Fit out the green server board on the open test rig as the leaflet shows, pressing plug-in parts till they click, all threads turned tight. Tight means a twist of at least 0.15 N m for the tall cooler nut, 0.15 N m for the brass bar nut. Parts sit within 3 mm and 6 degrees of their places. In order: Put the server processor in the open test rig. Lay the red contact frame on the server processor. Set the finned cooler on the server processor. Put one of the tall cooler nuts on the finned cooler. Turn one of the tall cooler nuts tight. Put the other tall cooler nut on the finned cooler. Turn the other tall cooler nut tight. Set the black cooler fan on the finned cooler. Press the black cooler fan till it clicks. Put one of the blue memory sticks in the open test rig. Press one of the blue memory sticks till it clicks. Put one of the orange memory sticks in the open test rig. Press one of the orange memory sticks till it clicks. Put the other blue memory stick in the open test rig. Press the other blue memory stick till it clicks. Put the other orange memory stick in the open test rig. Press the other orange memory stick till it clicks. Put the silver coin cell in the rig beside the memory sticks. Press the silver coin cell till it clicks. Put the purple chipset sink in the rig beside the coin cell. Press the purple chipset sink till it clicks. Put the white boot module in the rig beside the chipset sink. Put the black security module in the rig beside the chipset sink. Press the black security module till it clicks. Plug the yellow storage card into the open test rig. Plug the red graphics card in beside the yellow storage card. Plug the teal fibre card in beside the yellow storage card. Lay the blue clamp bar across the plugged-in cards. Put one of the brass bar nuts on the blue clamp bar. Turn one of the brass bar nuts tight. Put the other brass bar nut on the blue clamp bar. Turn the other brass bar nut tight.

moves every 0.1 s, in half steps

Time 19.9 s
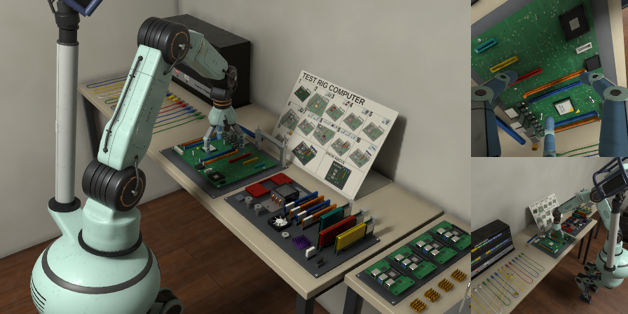C532 R491705605500600501406500533109t500435647i553531647m447530647e457594540

R572500419498476499500t500507500i496498500m504498500
R574500418500476500500t500508500i496498500m504498500
R574500418500476500500t500508500i497498500m503498500
R574500418498476499500t500498500m503498500
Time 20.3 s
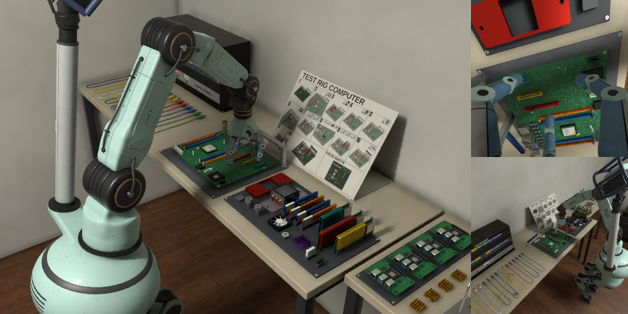C532 R509705585499600501401499513093t500445647i546527647m454527647e461592533

R572500419498476499500t500502500i491495500m509495500
R569500422499478497500t500503500i499500500m501500500
R566500425499478497500
R558502435498480499500
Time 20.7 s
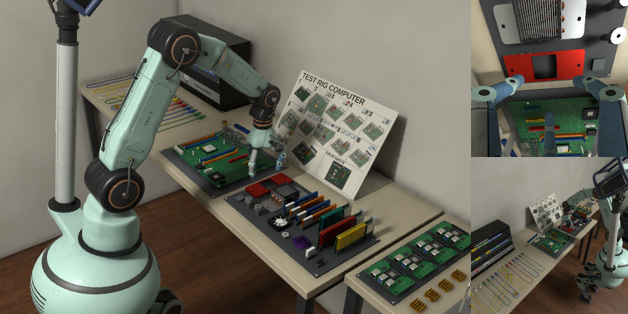C532 R524705568500600500400500496088t500447647i544526647m456526647e465592528

R547510448500486500500m498501500
R533520465500490500500
R517526480
R507526492
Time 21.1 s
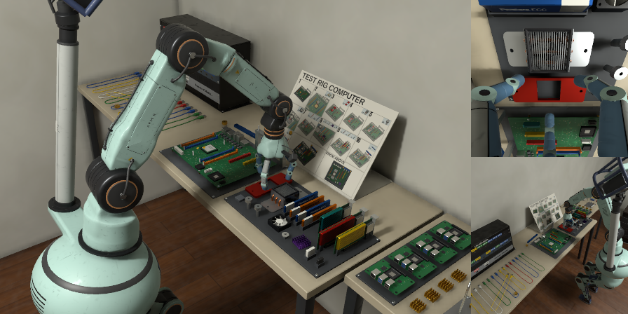C532 R530709562499600501400499490089t500447647i545526647m455526647e470595527

R501516498
hold
R499500502
hold
hold
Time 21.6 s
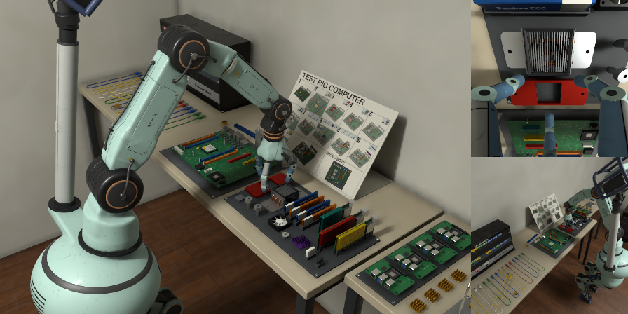C532 R530711562500600500400500490089t500447647i545526647m455526647e471595528

hold
R502514501501500498500
R502526501
R501530503
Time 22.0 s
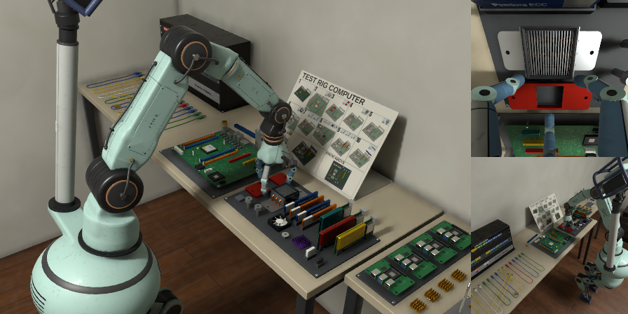C532 R531714562500600500400500490089t500447647i545526647m455526647e472596528

R499524502
R500514500
hold
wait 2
Rt500511500i496497500m504497500
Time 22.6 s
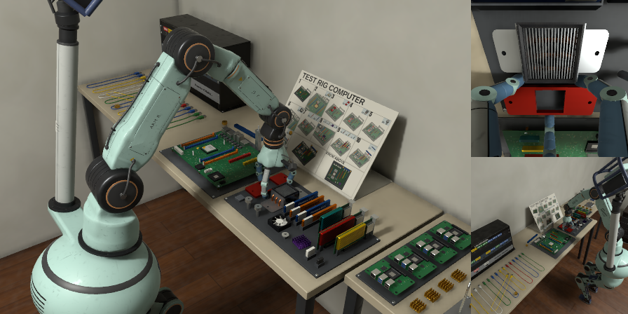C532 R531717562500600501400500490089t500447647i545526647m455526647e473597529

R498500499
Rt500505500i496497500
Rt500501500i496498500m501500500
Ri496498500
Ri495498500
Rt500503499i496498499m504498499
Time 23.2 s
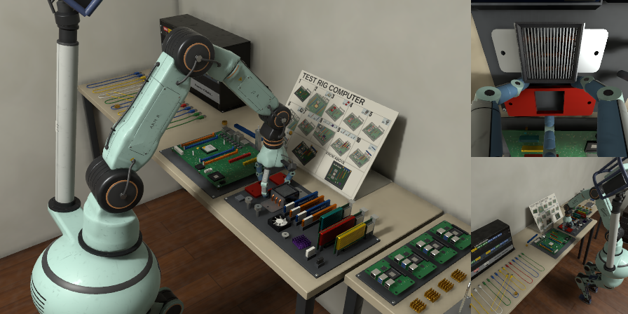C532 R530717562500600501400501490078t500455647i541523647m457525647e473597529

Rt500508498i492496498m510494498
Rt500512497i487493497m515491497
R500498500t500511498i487494498m516491498
Rt500512498i487495498m518489497
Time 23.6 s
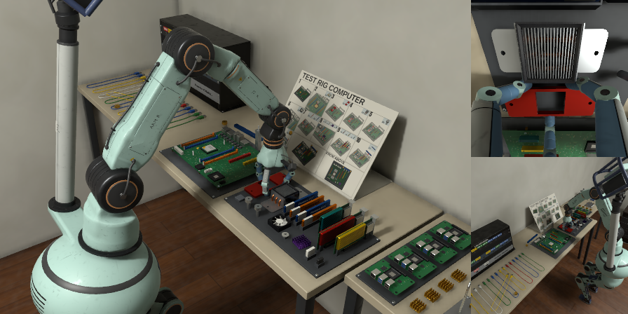C532 R530717562500600501400500490068t500461646i534517646m458525646e473597529

Rt500510498i490499498m516489497
Rt500506499i494503499m513490498
Rt500503500i496505500m510492499
Rt500501500i498506500m508493499
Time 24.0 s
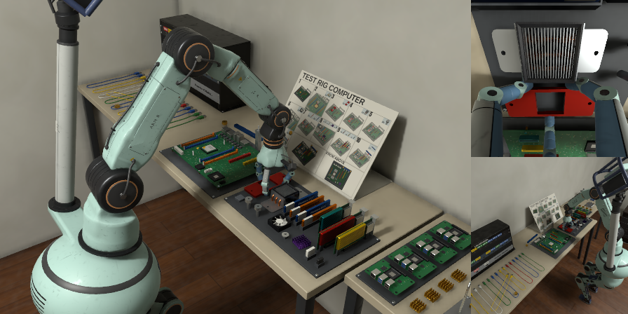C532 R530717562500600500400501490069t500461646i534518646m457525647e473597529

Rt499500500i499505500m507494499
Ri501504500m506495499
Rt500499500i502504501
R500492500i501503501
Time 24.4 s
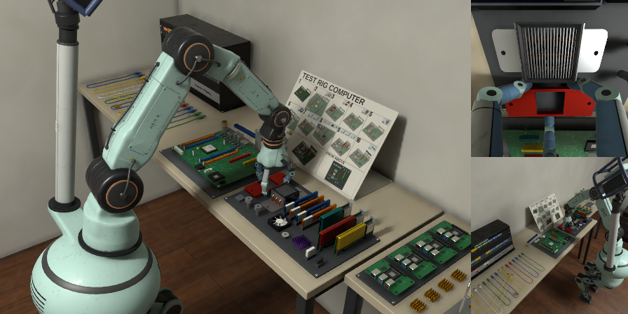C532 R530717562500600500400500490072t500460646i537520646m457524647e473597529

R500480500t500503500i496501500m512492499
R495464503t500507499i490498498m515491498
R488446511t500509498i487497497m518489497
R473448531t500507498i490499498m514492498
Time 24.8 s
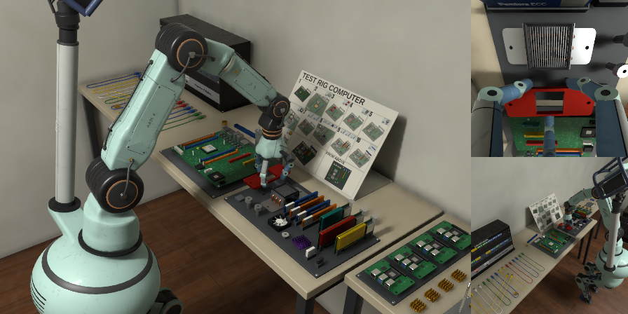C532 R529710563501600501400501490070t500461646i535520646m457524647e469594527

R452466555t500504499i494501499m511494498
R435486573t500501500i496503500m509495499
R431496580i498503500m508495499
R428500581t499500500i499502500m507496499
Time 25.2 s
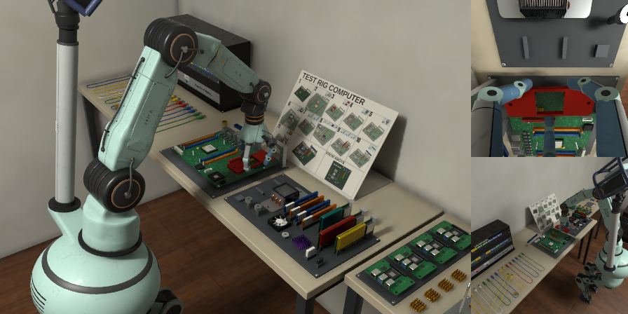C532 R515705579501600500400501490071t500460646i536520646m457524647e463592530

R431500580
R431500580i497501500m508495499
R428500581t500503499i494500499m512493498
R429500577t500505499i493500499m514492498
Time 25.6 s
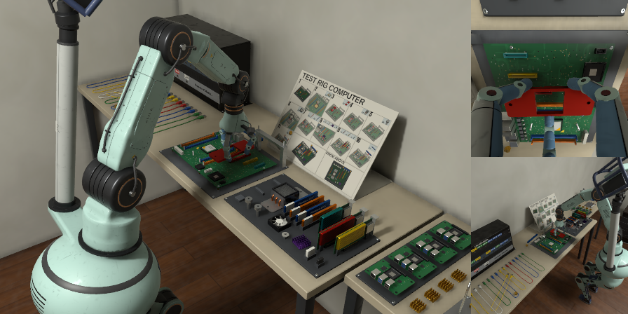C532 R499705596501600500400501490071t500460646i536520646m457524646e460593536

R431498578i493500499m512493499
R435498573t500504500m511494499
R441500569t500502500i496502500m510495499
R451504557t500501500i497502500m509495499
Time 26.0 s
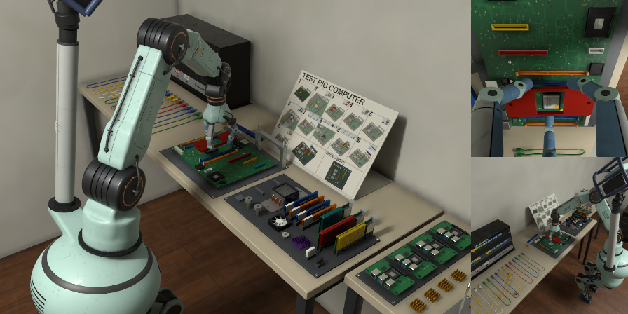C532 R486705612501600500400501490071t500461647i536520646m457525647e456596544

R459508545t500500499i498502500m508496499
R473514531i499502500m507496500
R487520514m506497500
R496518505t500503500i495500499m512493498
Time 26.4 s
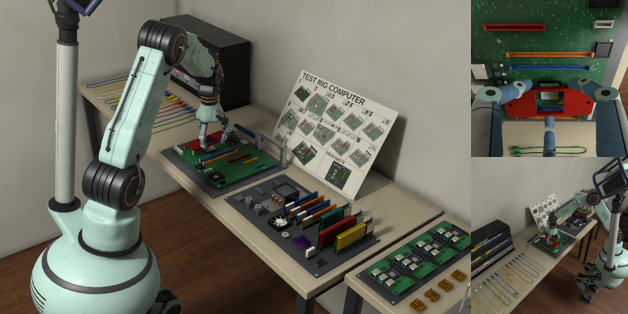C532 R480709617500600500400500490072t500460646i536521647m457525647e455598549

R500508500t500506499i490497498m517491497
Rt500509499i486495497m521488496
Rt500508499i488498498m516491498
Rt500505499i492501499m513493498
Rt500502500i496504500m510494499
Rt499500500i498504500m509495499
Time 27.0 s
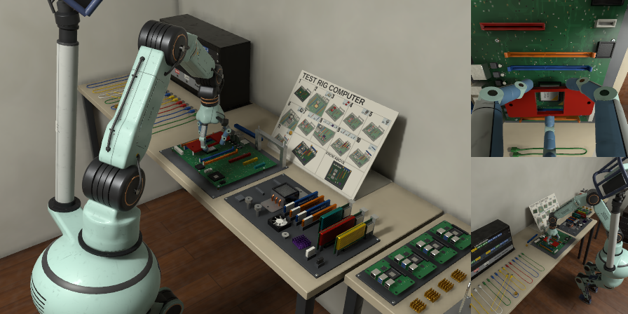C532 R481709617500600500400500490069t500462646i535519646m457525647e456599549

Rt500499500i499503500m507495499
Ri500503500m507496500
R500502500499500502500t500499500i501503500m506496500
R503506499497502503500
R503508499497504503500t500502499i496501499m512493498
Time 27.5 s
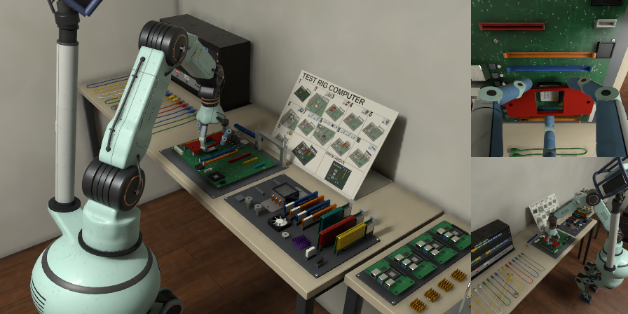C532 R481710617499600499400499491072t500460647i537521646m457525647e456599550

Rt500506499i491498499m515491498
R500502500t500508498i488496497m518490496
R500504500t500507499i489498498m515492497
R500508500t500504499i492501499m512493498
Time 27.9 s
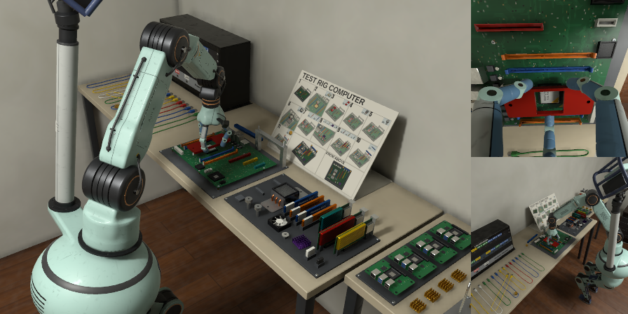C532 R481711617499600499400498492069t500461646i535519646m458524647e457600550

R500510500t500502500i495503500m510495499
R500510500t500501500i497503500m508495499
R501508498t500499500i498503500m507496499
R501508498i499502500
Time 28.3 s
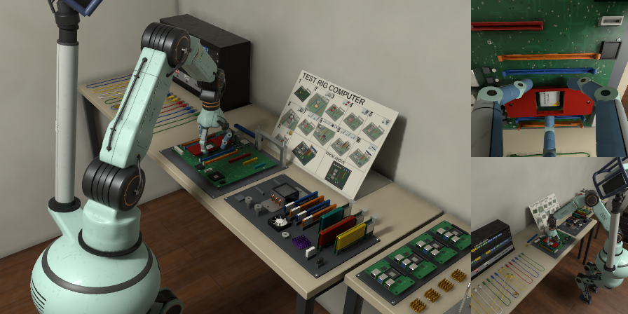C532 R481713617499600499400498492071t500460646i536520646m457525647e457601551

R500508500i498502500
R500510500t500504499i495500499m513493498
R500510500t500507499i490498498m517491497
R500506500
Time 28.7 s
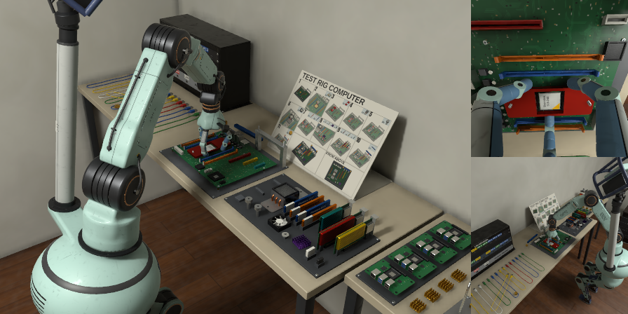C532 R481715617499600499400498492070t500461646i536520646m458525646e457601552

R500498500t500505500i492500499m512493499
Rt500504499i493501499
Ri493502499
hold
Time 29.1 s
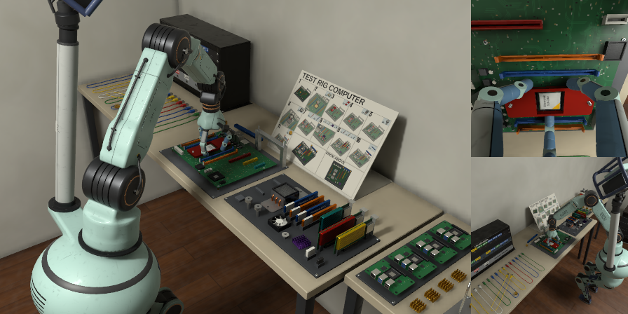C532 R481715617499600499400498492070t500461646i535520646m457525647e457601552

hold
R500500500
Rt500502500i496501500m509495499
Rt500501500i499500500m502499500
Rt500498500i501501500m499501500
Rt500496500i503502500m497502500
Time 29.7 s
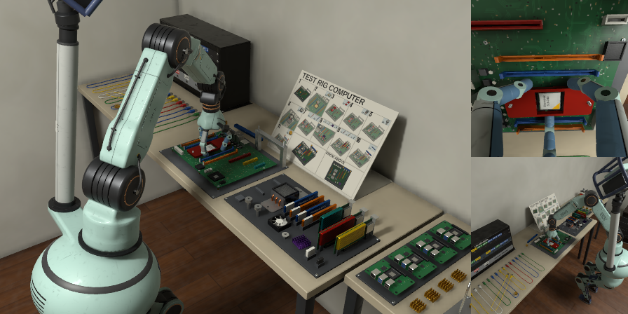C532 R481715617499600499400498492073t500460646i536520646m455526647e457601552

R500498500t500491500i507505500m495503500
R500492500t500489500i508505500m494503500
R500486500t500493500i506503500m498501500
R500482500m503499500
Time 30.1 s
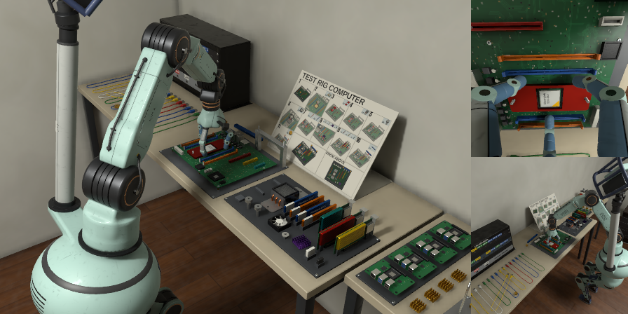C532 R481713617499600499400498492089t500450646i543525646m451528647e457601551

R500484500m506497500
R500490500499500502500
hold
Rm501499500
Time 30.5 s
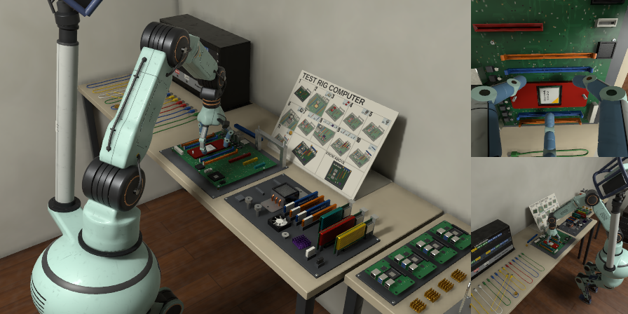C532 R481711617498600499400498492085t500450646i544525646m456526647e457600550

hold
R500494500t500502500i498499500m502499500
R503478499t500505500i493496500m507496500
R508462490t500501500i498499500m502499500
R522454472i501501500m499500500
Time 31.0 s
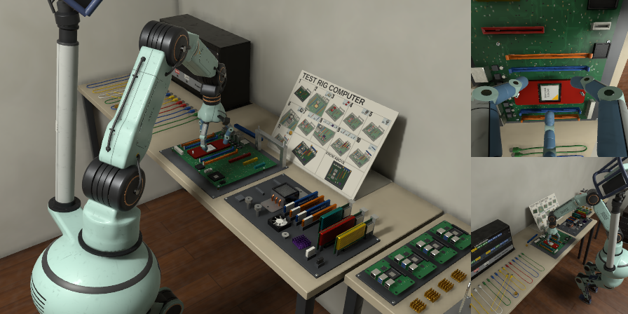C532 R481708617498600499400498492078t500453646i540523646m460524647e456598548

R539458452
R556476435i502501500m498501500
R564492424
R570500418501498498500
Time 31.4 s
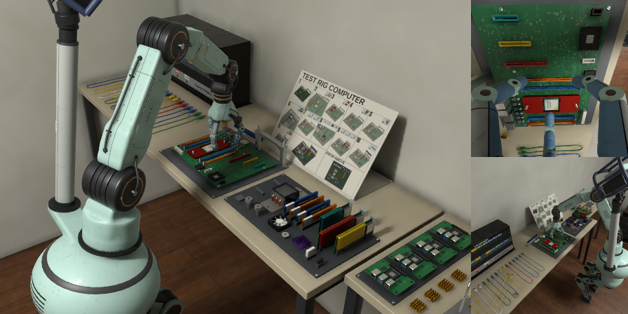C532 R491701606498600499400498492082t500452646i542524646m458524647e458594539

R570500418
R568500417
R567500419
R568500417
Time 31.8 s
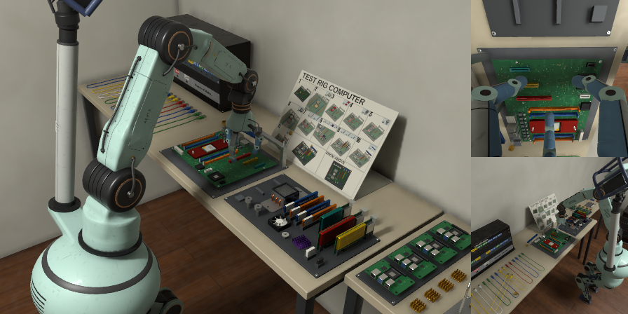C532 R508701586498600500400498491082t500451646i542524646m458524647e460591531

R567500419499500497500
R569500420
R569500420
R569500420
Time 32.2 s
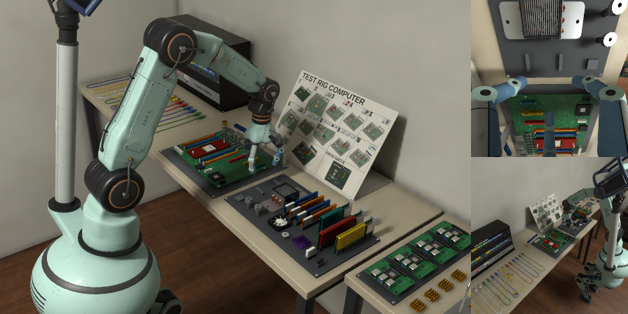C532 R523701568499600500400499491082t500451646i542524646m458524647e464591526

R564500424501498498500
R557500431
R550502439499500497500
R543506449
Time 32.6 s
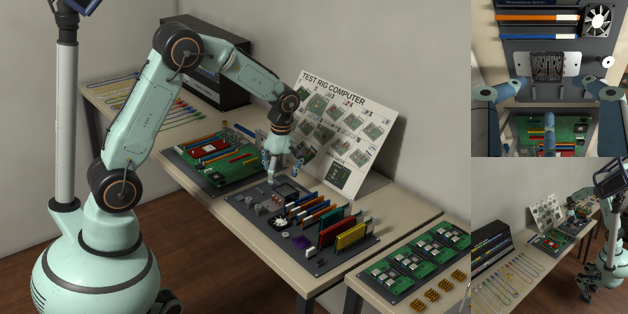C532 R534701554499600501400499490082t500451646i542524646m458524647e469593523

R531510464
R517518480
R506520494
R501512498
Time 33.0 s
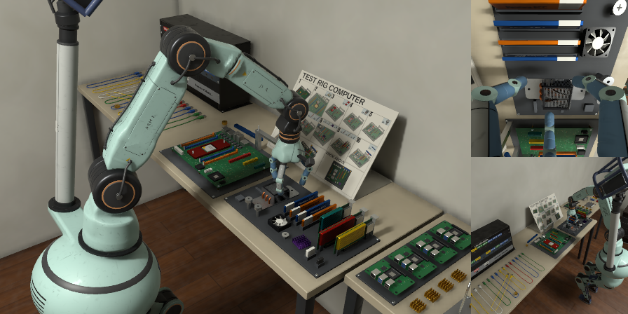C532 R540705548500600500400500490082t500451646i542524646m458524647e472594522

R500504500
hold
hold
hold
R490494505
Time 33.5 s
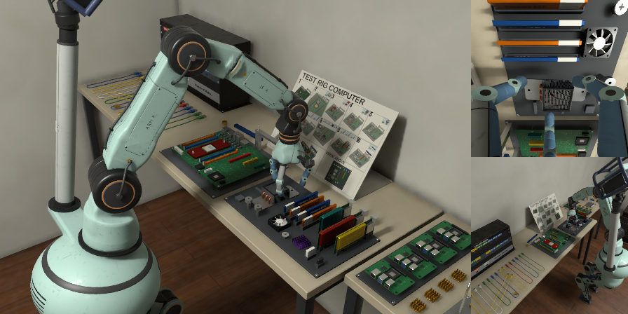C532 R540705548500600500400500490082t500451646i542524646m458524647e472595522

R480488508500502500500
R471490511500504500500
R470498513502506501500
R480508510
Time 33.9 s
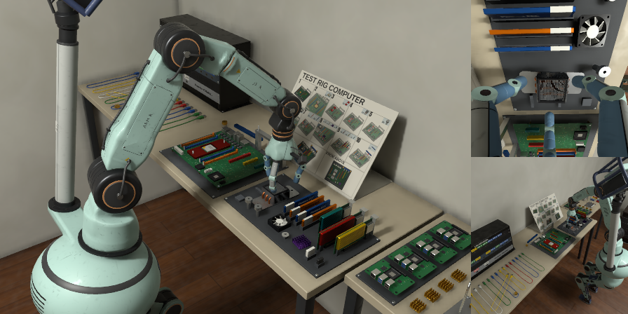C532 R536703550500600500400500492082t500451646i542524646m458524647e468592522

R490512505
hold
hold
R500500500
hold
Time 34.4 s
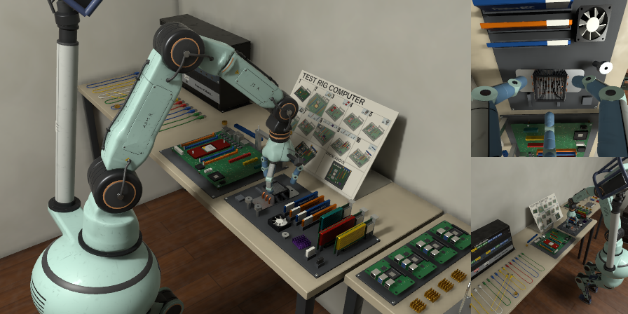C532 R534705551500600501400500493082t500451646i542524646m458524647e468592522

hold
R498514499
R498528499
R500530500498500499500
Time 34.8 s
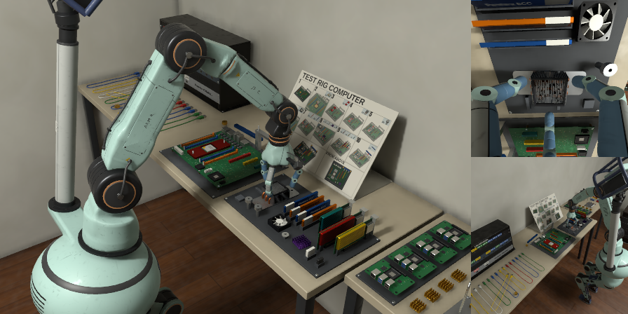C532 R533708551500600501400500493082t500451646i542524646m458524647e470593523

R500524500
R500512500
hold
hold
Rt500512500i489494500m510494500
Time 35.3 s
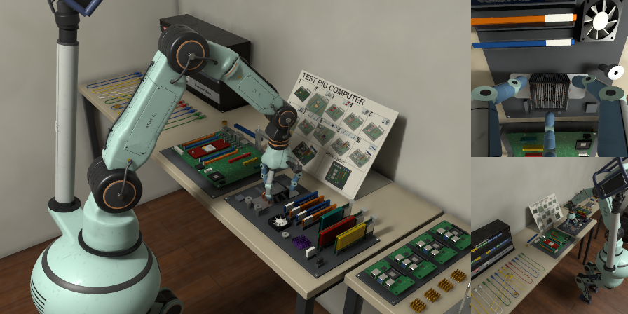C532 R533711551500600500400500494082t500451646i542524646m458524647e471594524

R501500498
Rt500512500i489494500m511494500
Rt500503499i496496499m503499499
Rt500509498i488490497m509495497
Rt500516496i479485493m518490494
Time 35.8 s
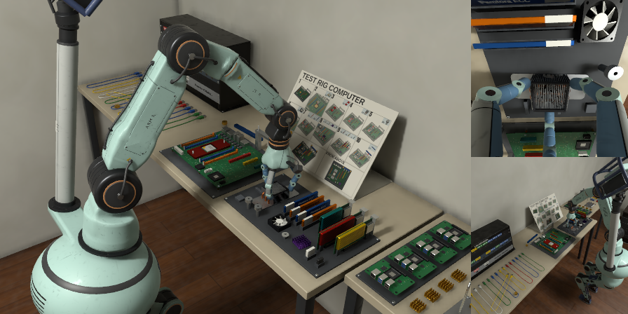C532 R533711550500600500400500493068t500457647i537523647m466520647e471594524

Rt500519495i477483492m520489493
hold
Rm518490494
hold
Ri478483492
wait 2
Ri479482492m518491494
R500492500
R499478502
R496458505
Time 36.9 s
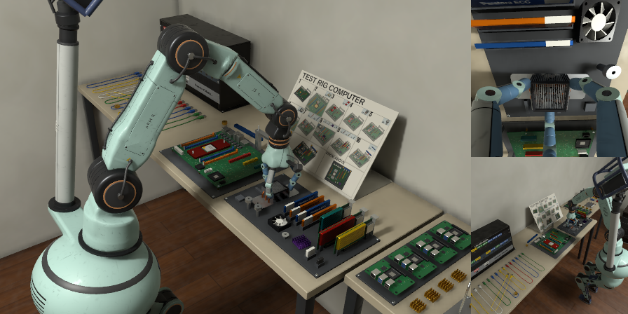C532 R533709550500600500400500494066t500458646i537522646m468519646e470593523

R489442513
R475440531
R455454557
R443472576i479481492
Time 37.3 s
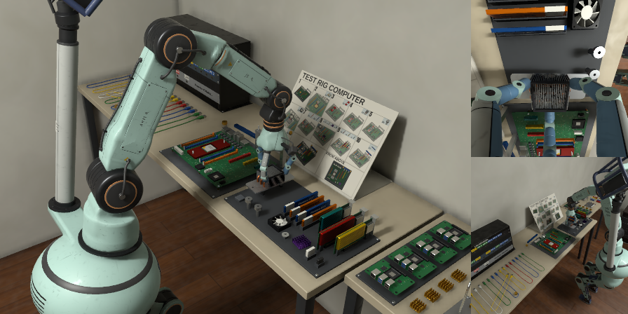C532 R528698557501600500400501494066t500458646i537522646m468519646e463590522

R435488586502498501500
R433498585
R433500587
R433498585
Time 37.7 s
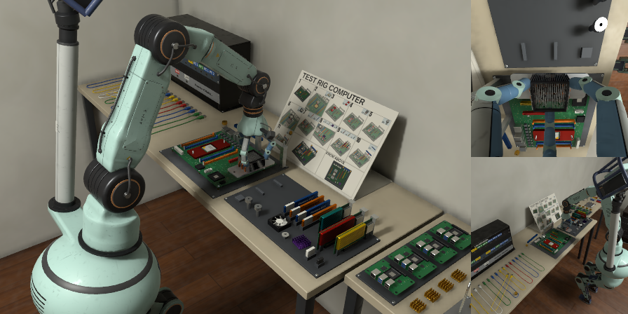C532 R513697576501600500400501493066t500458646i537521646m469519646e458589526

R433498587499498502500
R435500586
R433500587502498501500i479482492m516490494
R433498587
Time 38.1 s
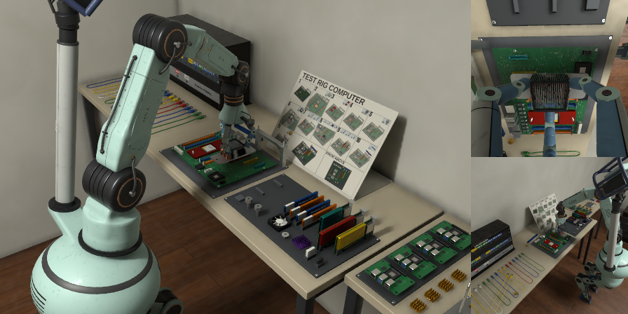C532 R501697592500600499400500492066t500458646i538521646m469519646e456590533

R433498585
R438498583
R443500574502498501500
R452502562i479481492m515491495
